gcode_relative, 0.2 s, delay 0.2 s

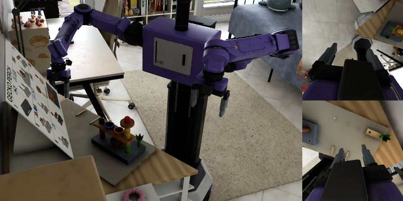R 512 -391 179, 20 9 -98, 40 -92 -1, 54. L 492 309 366, -3 0 -100, -1 -100 0, 94. Base. Camera 1389 582 1006, -72 -40 -56, -51 86 3

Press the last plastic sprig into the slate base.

T1 G91 G1 X16.3 Y-36.8 Z-18.1 A0.0 B0.4 C0.0 S54.2
